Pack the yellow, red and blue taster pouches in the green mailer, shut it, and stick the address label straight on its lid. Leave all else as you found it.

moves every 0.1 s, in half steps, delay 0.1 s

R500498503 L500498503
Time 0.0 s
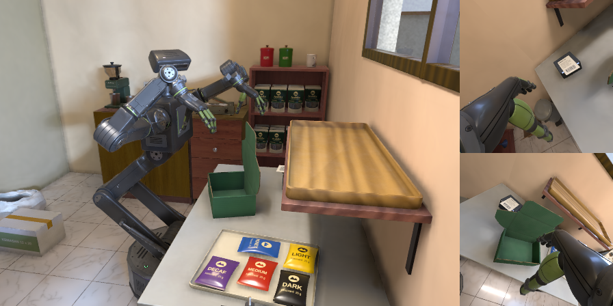C520 R472591557499600499597500477096t515488623i521606624m504606625r487607622l472604602e399588527 L525594637499600501403499523096t515512623i521394624m504394625r487393622l472396602e514562717

B499498501
B497492504
B495483509
B493474513
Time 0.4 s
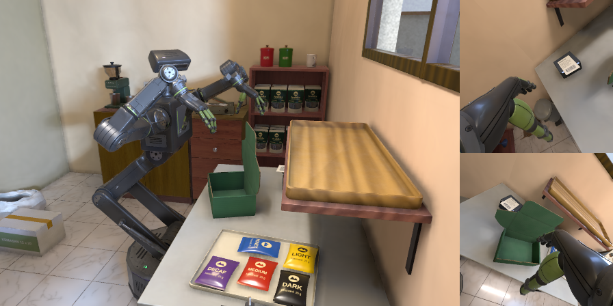C520 R472591557499600499597501478096t515488623i521606624m504606625r487607622l472604602e399588526 L524594637499600500402499522096t515512623i521394624m504394625r487393622l472396602e513562716

B490467517
B488460521
L496498498 B487454524
B486449527
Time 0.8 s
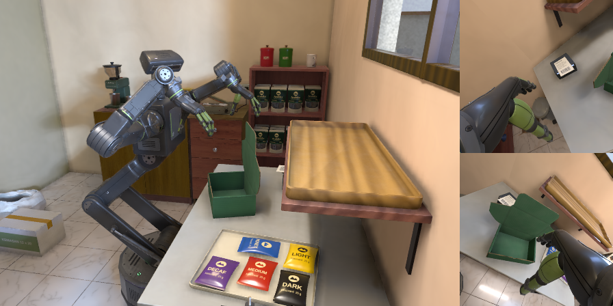C520 R470591545499600499599500483096t515488623i521606624m504606625r487607622l472604602e399588513 L517593628499600500401499517096t515512623i521394624m504394625r487393622l472396602e503562708

B484445529
B483442530
B483439531
B483439532
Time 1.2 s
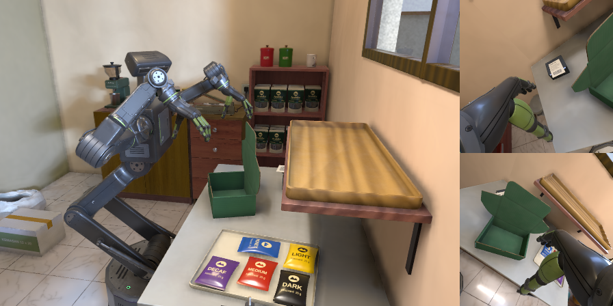C520 R467591528500600499600500492096t515488623i521606624m504606625r487607622l472604602e400588490 L508594615499600500400499508096t515512623i521394624m504394625r487393622l472396602e487562694

B483439532
B483441531
B484443529
B485447527
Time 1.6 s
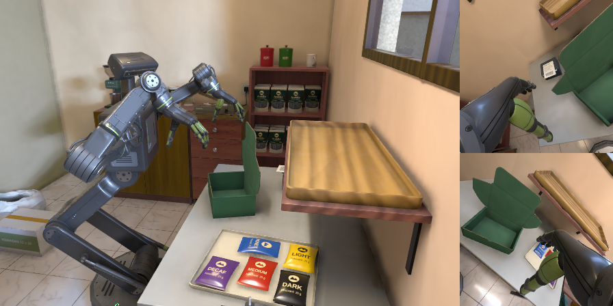C520 R467591509500600499600500501096t515488623i521606624m504606625r487607622l472604602e403587465 L499593599499600501400499498096t515512623i521394624m504394625r487393622l472396602e470562676

B487453524
B488459522
B490465519
B492473514
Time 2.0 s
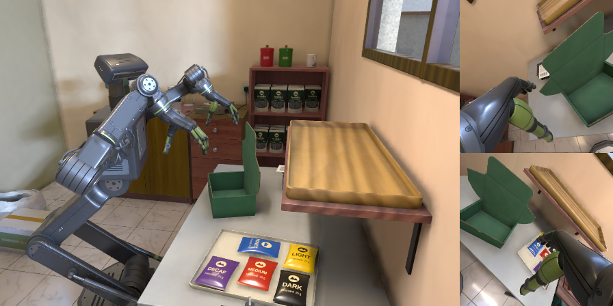C520 R468591494500600499600500508096t515488623i521606624m504606625r487607622l472604602e407587445 L493593587499600501400499491096t515512623i521394624m504394625r487393622l472396602e459562661

B494481510
B496489506
hold
hold
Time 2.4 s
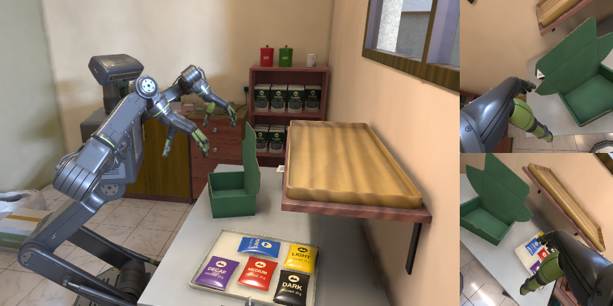C520 R468591489500600499599500511096t515488623i521606624m504606625r487607622l472604602e410587436 L491593582499600501401499489096t515512623i521394624m504394625r487393622l472396602e454562654

hold
hold
hold
hold
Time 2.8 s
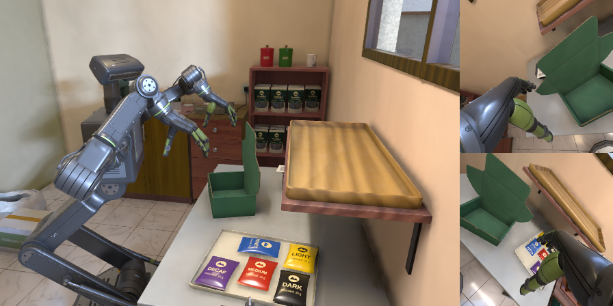C520 R468591490500600499599500511096t515488623i521606624m504606625r487607622l472604602e410587436 L491594583499600500401499489096t515512623i521394624m504394625r487393622l472396602e454562654

hold
hold
hold
R498498504
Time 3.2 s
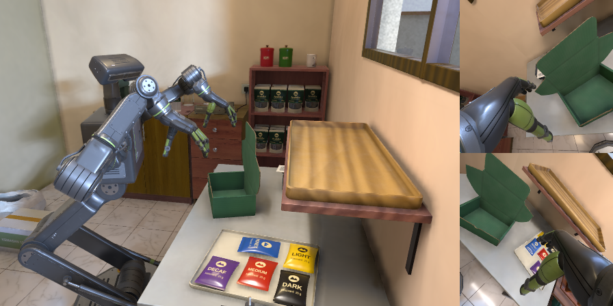C520 R468591489500600499599500511096t515488623i521606624m504606625r487607622l472604602e410587436 L491594582499600500401499489096t515512623i521394624m504394625r487393622l472396602e454562654

R498500507504498502500
R496502517507498505500
R495504527511498506500
R493506537515496508500
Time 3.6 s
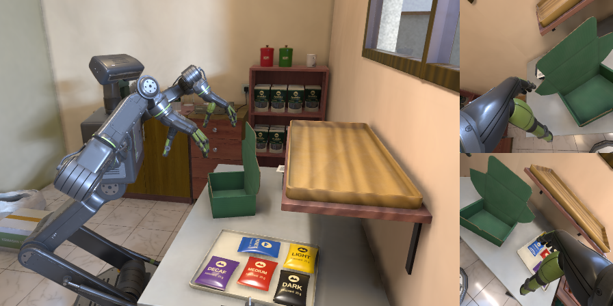C520 R468592492498600503599502512096t515488623i521606624m504606625r487607622l472604602e410587436 L491594582499600500401499489096t515512623i521394624m504394625r487393622l472396602e454562654

R491508544521496511500
R488508552525496515500e489486500
R485508560530498518500e484480501
R480504564534500523500e490484501
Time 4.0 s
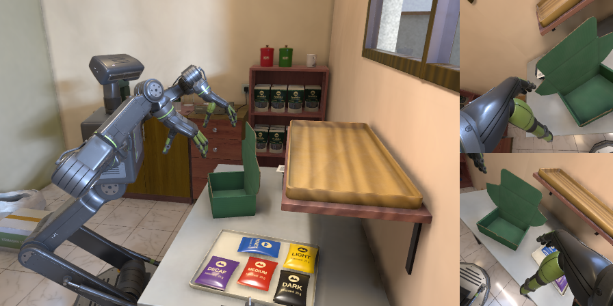C520 R466594502488597519598509516096t515488623i521606624m504606625r487607622l472604602e409585437 L491593582499600500401499489096t515512623i521394624m504394625r487393622l472396602e454562654

R477500570541504527500e491486502
R477494573547508533500e491486502
R477486573552514539500e486484502
R481476571556520543500e483482502
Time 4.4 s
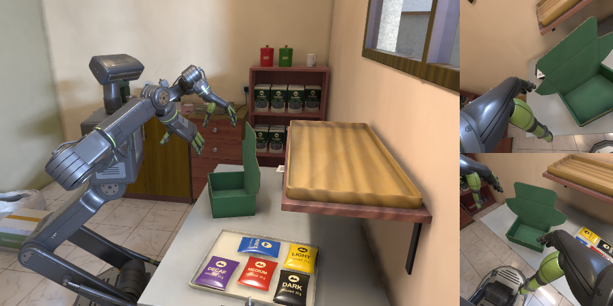C520 R460593518470582549595525517096t515488623i521606624m504606625r487607622l472604602e406580437 L491594582499600500401499489096t515512623i521394624m504394625r487393622l472396602e454562653

R490466566560526548500e480484502
R503456560566534554500e479484503
R521448546567542558500e474482505
R540442529571550562500e470480506
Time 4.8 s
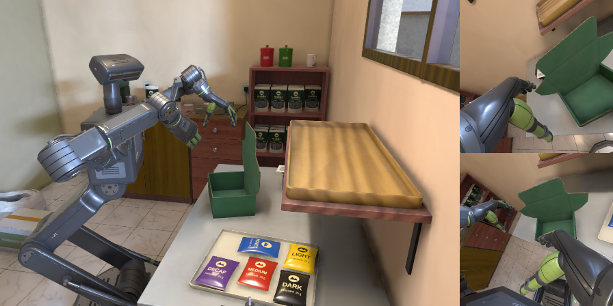C520 R459584533463537585585551514096t515488623i521606624m504606625r487607622l472604602e402576438 L491594582499600500401499489096t515512623i521394624m504394625r487393622l472396602e454562653

R561440507574558565500e467482506
R579440482577564565500e464484506
R590444456578566561500e466492504
R591444433579566553500e472506502
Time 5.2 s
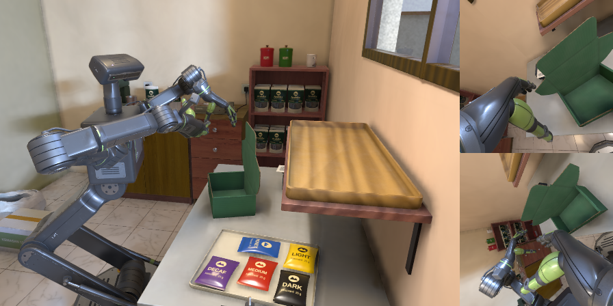C520 R475570532503474597561577519096t515488623i521606624m504606625r487607622l472604602e395572439 L491594582499600500401499489096t515512623i521394624m504394625r487393622l472396602e454562653

R587444414577564543500e476514498
R579450400579562539500
R573464384585560542500
R563486374592558546500
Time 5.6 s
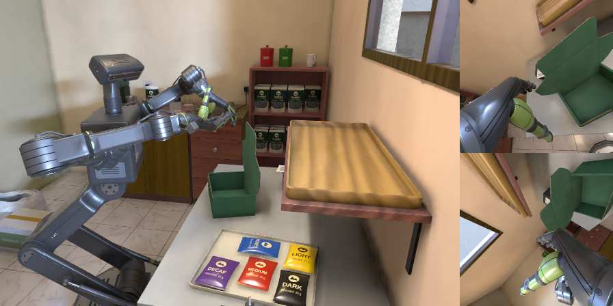C520 R495558510556437553549577540096t515488623i521606624m504606625r487607622l472604602e390574439 L491593582499600500401499489096t515512623i521394624m504394625r487393622l472396602e454562653

R554512369598556551500
R541540373603552552500e500538492
R526566384603550552500e506540492
R511586400601550554500e509538492
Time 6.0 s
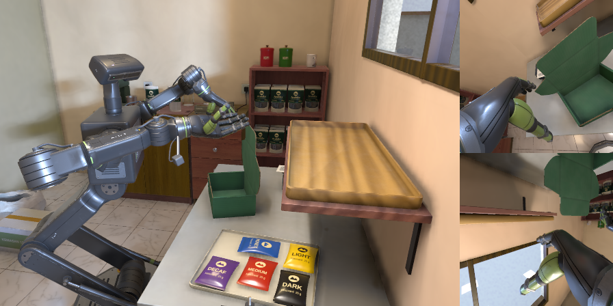C520 R507564479585452479548553570096t515488623i521606624m504606625r487607622l472604602e389581437 L491594582499600500401499489096t515512623i521394624m504394625r487393622l472396602e454562654

R495602421595548553500e509530495
R481612441590546553500e509530495
R466612460584546553500e513528496
R453612481580548554500e514526495
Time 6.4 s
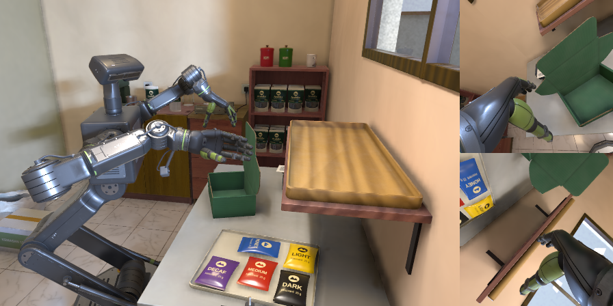C520 R504589461575516436561520576096t515488623i521606624m504606625r487607622l472604602e391589436 L491593582499600500401499489096t515512623i521394624m504394625r487393622l472396602e454562654

R445606496579550553500e516522496
R446588509575548546500e514518498
R454568512568546535500e506516497
R467544514563544524500e503508500
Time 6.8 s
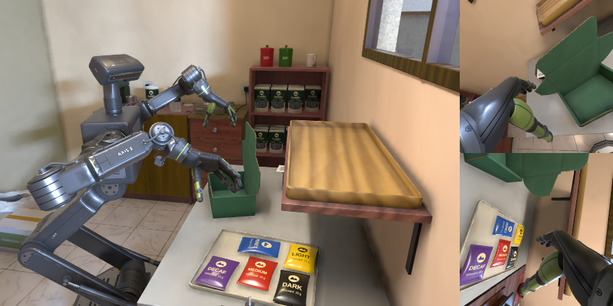C520 R491613460536573442582506557096t515488623i521606624m504606625r487607622l472604602e393593436 L491594582499600500401499489096t515512623i521394624m504394625r487393622l472396602e454562654

R480530513556542516500e501508499
R488520511551540511500
R497514508545536505500
R500510508541534503500
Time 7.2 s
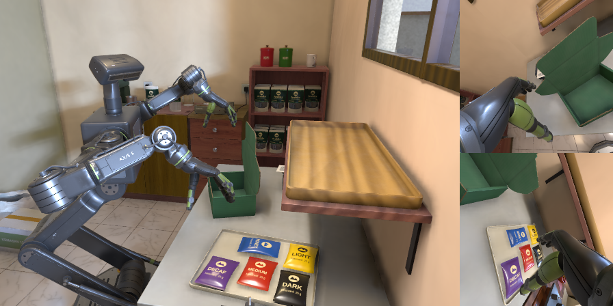C520 R486620464513594469595496530096t515488623i521606624m504606625r487607622l472604602e394595436 L491594582499600500401499489096t515512623i521394624m504394625r487393622l472396602e454562654

R501506507538532503500
R501504504532528503500
R501502504528524504500e497508497
R501502504524522502500
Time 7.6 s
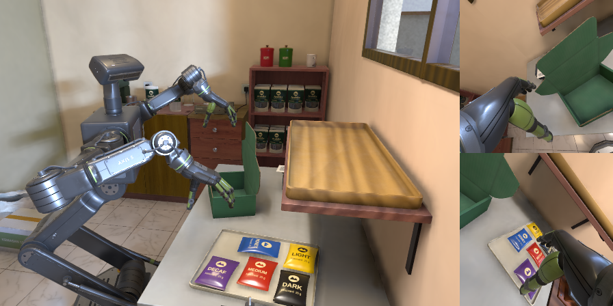C520 R486622465507600493600493506096t515488623i521606624m504606625r487607622l472604602e392595436 L491594582499600500401499489096t515512623i521394624m504394625r487393622l472396602e454562654

R501500504520518501500
R501500504515514502500
R501498504511510500500
R500498503506506500500
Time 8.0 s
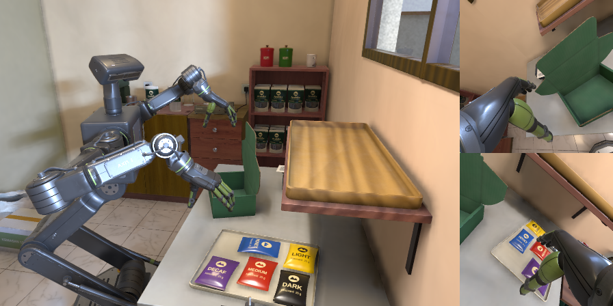C520 R487623467506600506600495492096t515488623i521606624m504606625r487607622l472604602e392596436 L491594582499600500401499489096t515512623i521394624m504394625r487393622l472396602e454562654

R499498501503502500500
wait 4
R500496503
hold
R500496503
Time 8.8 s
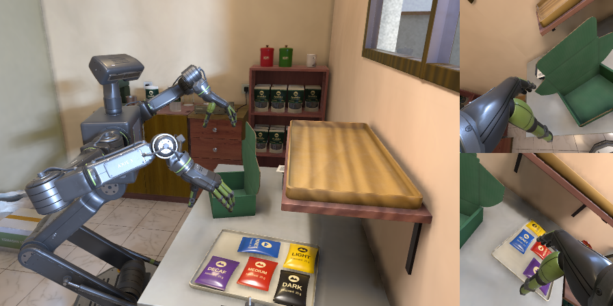C520 R487623467506599508599495490096t515488623i521606624m504606625r487607622l472604602e392596436 L491594582499600500401499489096t515512623i521394624m504394625r487393622l472396602e454562654

hold
hold
R510502502t500502501i500498501m500498500r500498500l500498501 L497498508
R524508500500502500500t500512501i500488501m500488500r500488500l500491505 L494498520
R548516496500504500500t500511501m500488500r500488500 L490500534
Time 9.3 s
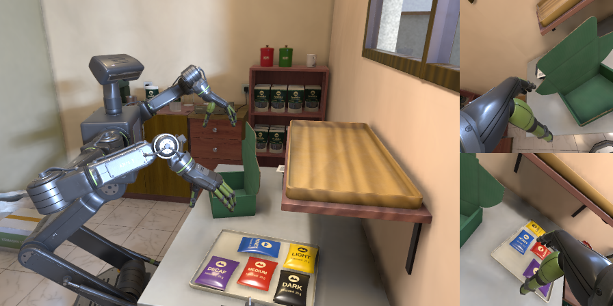C520 R488623467506599508599495490096t515489624i521604625m504605625r488605622l472603603e393596436 L491593583499600500401499489096t515512623i521394624m504394625r487393622l472396602e454562654

R570526493500506500500t500513500i500488500m500488500r500489500l501493503 L487500545
R585532492499506499500t500511500i500489500m500488500r500488500l501489503 L485500552
R592534491499506499500t500513500i500488500m500488500r500488500l500488502 L484500550
R595534491499506499500t500507500i500489500m500488500r500488500l499490501 L489498538
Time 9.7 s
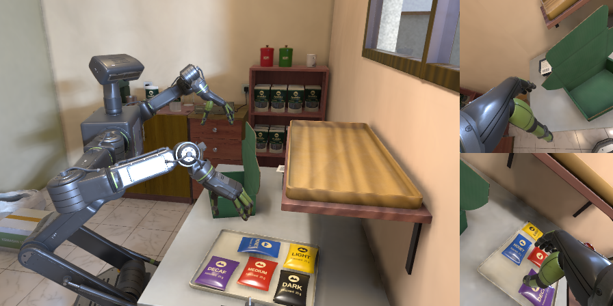C520 R504630465506599508599495487067t515506624i521587626m504588625r488588622l473588610e405595435 L488594593499600500401499489096t515512623i521394624m504394625r487393622l472396602e450564662

R595534491500508497500t500505500i500496500m500495500r500495500l499497499 L492498524
R594536490500508497500t500504500i500497500m500496500r500496500l500499499 L495498513
R594534490499508499500
R594534490499506499500t500503500i500497500e581508529
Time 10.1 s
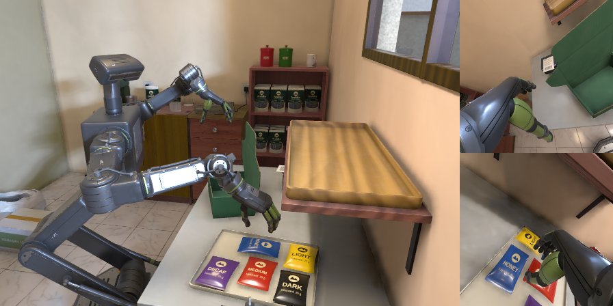C520 R525638462507599508598495482051t515513624i521579626m504579625r488580622l472581609e422597438 L487594597499600500401499489096t515512623i521394624m504394625r487393622l472396602e448565667

R592534491499506499500t501513498i500492499m500495499e578506534
R590536491499506499500t500501500i500500499m500499500
R582538495500506500500i500502500m500501500
R567538499
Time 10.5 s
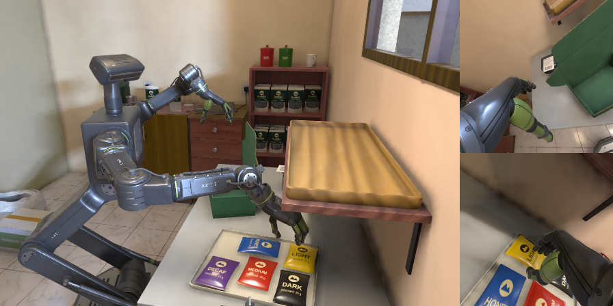C520 R544647459507600507597495478041t516520624i521575625m504576625r488579622l473581609e440599446 L487594597499600500401499489096t515512623i521394624m504394625r487393622l472396602e448565667

R545534502500502500500
R525524501500502500500
R514512503500502500500
R506504503
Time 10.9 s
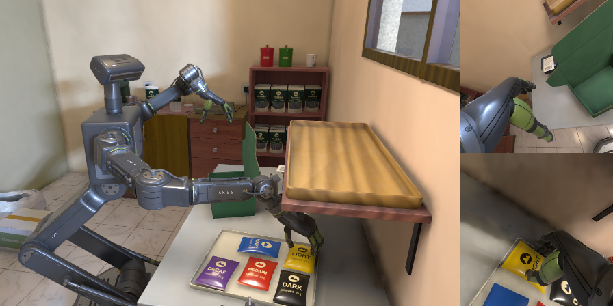C520 R553654459506600508597496476048t515516624i521578625m504578625r488579622l473581609e450602453 L487594597499600500401499489096t515512623i521394624m504394625r487393622l472396602e448565667

hold
hold
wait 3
R497494500 L496498504
hold
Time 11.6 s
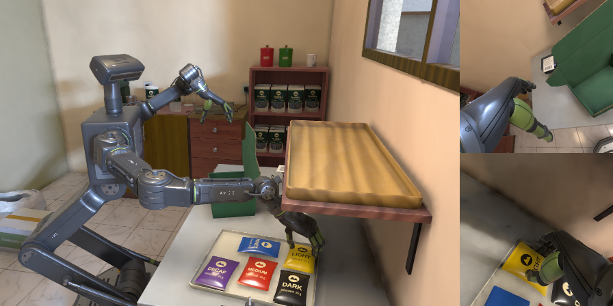C520 R554654459506600507597496476048t515516624i521578625m504578625r488579622l473581609e451603454 L487594597499600500401499489096t515512623i521394624m504394625r487393622l472396602e448565667

hold
hold
R494506497
R492514494500502500500
R493524495
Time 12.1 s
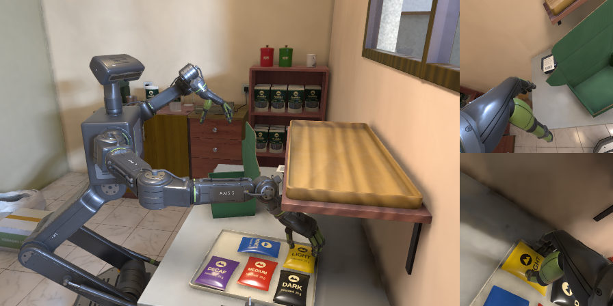C520 R554655459506600507597496476048t515516624i521578625m504578625r488579622l473581609e451603453 L487594597499600500401499489096t515512623i521394624m504394625r487393622l472396602e447565667

R496528498
R497524500
R497520503
L499498501
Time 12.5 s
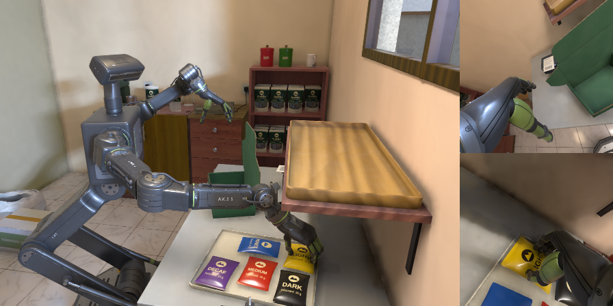C520 R553660458506600508597496475047t515517624i521578625m504578625r488579622l473581609e450605453 L487593597499600500401499489096t515512623i521394624m504394625r487393622l472396602e447565667

Rt500498500
R497514500
Rt500497501
Rt500503501i500495500m500496501r500495500l500495500
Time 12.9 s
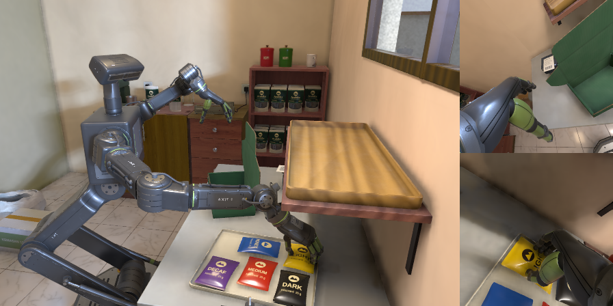C520 R553660458506599508597496475046t515517624i521578625m504578625r488579622l473581609e451605453 L486593597499600500401499489096t515512623i521394624m504394625r487393622l472396602e448565667

R497514503
Rt500504500i500495500m500496500r500495500l500495500
R497514503t500504500i500495500m500495500r500495500l500495500
Rt500504500i500495500m500495500r500495500l500495500
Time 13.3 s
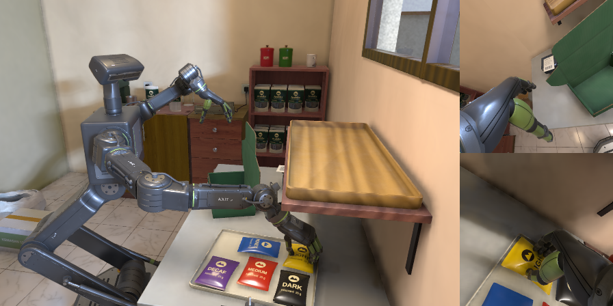C520 R553660458506599508597496475041t515519624i521574625m504574625r488574622l473576609e451605454 L486593597499600500401499489096t515512623i521394624m504394625r487393622l472396602e448565667

Rt500504500i500494500r500495500l500495500
Rt500505500i500494500m500495500r500494500l500495500
Ri500494500m500495500r500494500l500495500
Rt500501500i500493499r500494500l500495500
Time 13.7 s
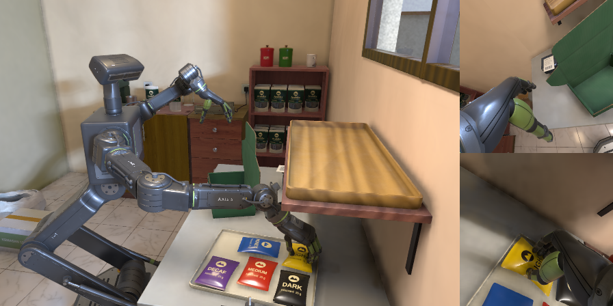C520 R553660459506600508597496475035t515519625i521569626m504569625r488568622l472569609e451605454 L486593597499600500401499489096t515512623i521394624m504394625r487393622l472396602e448565667

Ri500492499m500495500r500494499l500495500
Ri500492499m500495500r500493499l500495500
Rm500495500r500494499l500495500
Ri500493500m500495500r500494500l500495500
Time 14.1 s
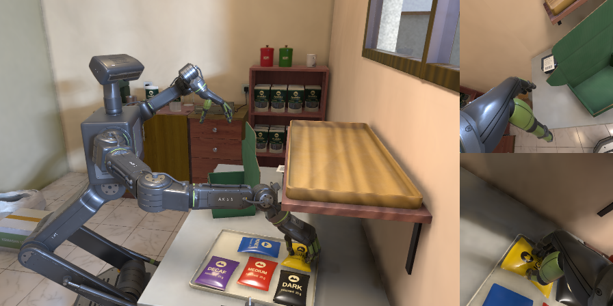C520 R553660459506599508597496475032t515518625i521564626m504565625r487562622l472563609e451605454 L486593597499600500401499489096t515512623i521394624m504394625r487393622l472396602e448565667

Rm500495500r500495500l500495500
Ri500493499m500495500r500494500l500495500
Ri500491499m500495500r500494499l500495500
Rm500495500r500493499l500495500
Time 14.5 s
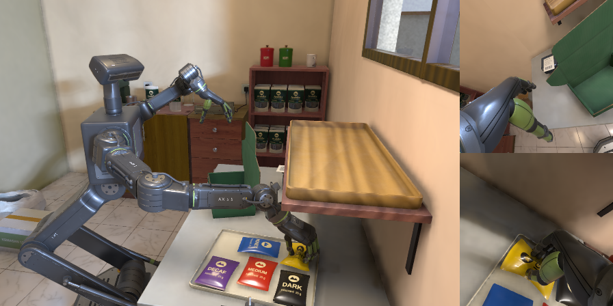C520 R553660459507599508597496475027t515518625i521559626m504561625r487557622l472556609e451605454 L486593597499600500401499489096t515512623i521394624m504394625r487393622l472396602e448565667

Ri500492499m500495500r500494499l501495500
Ri500496499m500495500r500494500l501495500
Rm500495500r501494500
Rm500495500
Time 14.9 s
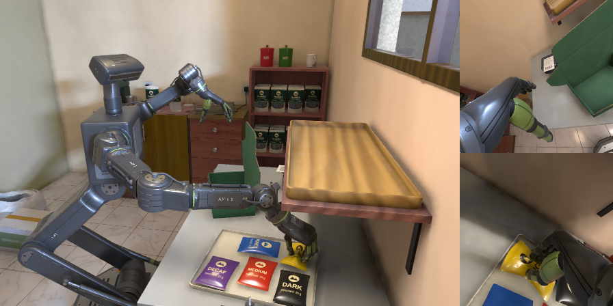C520 R553660459507599508597496475023t515517625i522554626m504556625r487551622l473550609e451605454 L486593597499600500401499489096t515512623i521394624m504394625r487393622l472396602e448565667

Rm500497500
Rt500514498i499493498m500498499
Rt501522497i499490497m500496498r500498499
Rt502527494i499487495m500495497
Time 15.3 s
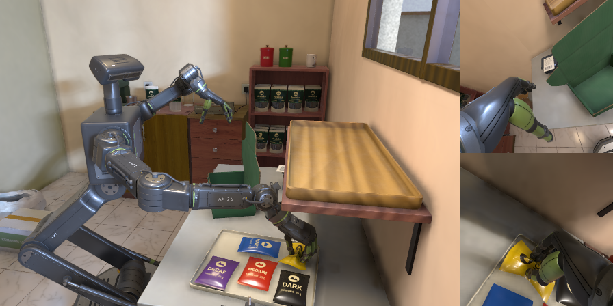C520 R553660459507599508597496475020t515519625i521553626m504554625r488549623l473549609e451605454 L486593597499600500401499489096t515512623i521394624m504394625r487393622l472396602e448565667

Ri499487495m500494497
Rt501523494i498487495m500494498r501496498
hold
R496512501
